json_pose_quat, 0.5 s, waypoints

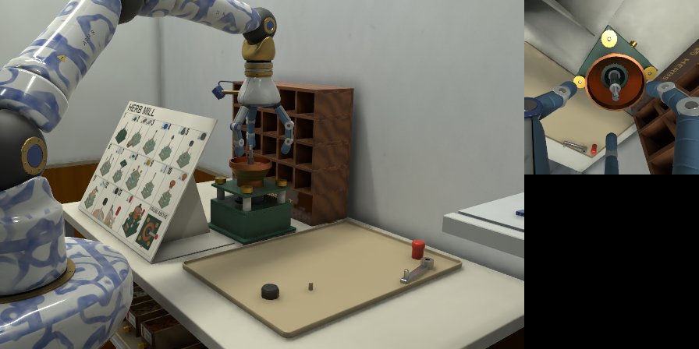R 598 187 1014, 1 -1 -100, 98 19 1, 98, tips 0 -58 146, 50 28 147, -49 28 147. Base. Camera -52 -717 1219, 57 79 -23, 81 -59 1
{"arm": {"position": [0.598, 0.187, 1.014], "rotation": [0.008, 0.638, 0.770, 0.000], "gripper": 0.098, "thumb": [0.000, -0.058, 0.146], "index": [0.050, 0.028, 0.147], "middle": [-0.049, 0.028, 0.147]}, "base": [0.000, 0.000, 0.000]}

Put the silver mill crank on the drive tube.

{"arm": {"position": [0.607, 0.163, 1.020], "rotation": [0.011, 0.608, 0.794, 0.001], "gripper": 0.100}}
